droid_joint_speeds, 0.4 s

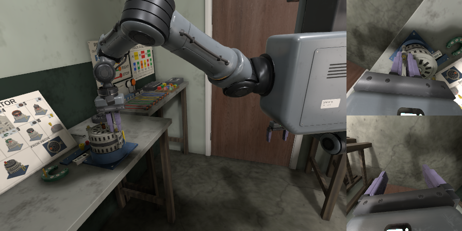R joints 8 -1 -6 91 2 -99 4, 480 -203 645, 0 0 -100, 0 100 0, 94. L joints 45 137 -64 108 -72 27 79, 115 674 988, 0 0 -100, -11 99 0, 16. Torso joints 315. Base. Camera -547 474 1288, 92 -3 -38, -6 -100 -7

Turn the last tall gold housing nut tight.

[0.00, 0.00, 0.00, 0.01, 0.00, 0.00, 0.00, 0.00, 0.04, -0.01, 0.01, 0.00, -0.05, -0.02, 2.00, 0.83, -0.001, 0.000, 0.000, 0.000]
